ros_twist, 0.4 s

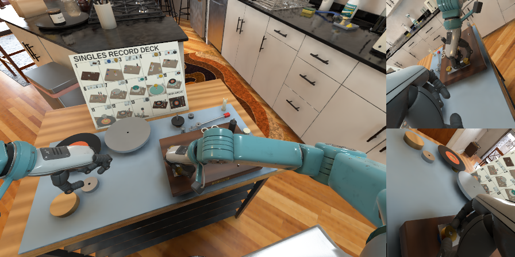R 402 -62 60, 0 0 -100, 77 64 0, 9, tips 18 29 106, 18 63 108, 7 44 66. L 387 151 173, 1 0 -100, -42 91 0, 19, tips 17 -23 106, 17 -70 108, 6 -44 74. Base. Head -18 49. Camera 143 -24 560, 63 -20 -75, -30 -95 0

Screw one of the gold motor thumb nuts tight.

right_twist: {linear: {x: -0.002, y: 0.002, z: -0.002}, angular: {x: 0.00, y: 0.00, z: -0.03}}
right_gripper: {position: 0.000}
right_thumb: {thumb_x: -0.001, thumb_y: -0.021, thumb_z: 0.009}
right_index: {index_x: -0.004, index_y: 0.021, index_z: 0.010}
right_middle: {middle_x: 0.000, middle_y: 0.001, middle_z: 0.001}
left_twist: {linear: {x: 0.000, y: 0.000, z: 0.000}, angular: {x: 0.00, y: 0.00, z: 0.00}}
left_gripper: {position: 0.019}
left_thumb: {thumb_x: 0.000, thumb_y: 0.000, thumb_z: 0.000}
left_index: {index_x: 0.000, index_y: 0.000, index_z: 0.000}
left_middle: {middle_x: 0.000, middle_y: 0.000, middle_z: 0.000}
cmd_vel: {linear: {x: 0.000, y: 0.000}, angular: {z: 0.000}}
head: {pan: 0.00, tilt: 0.00}
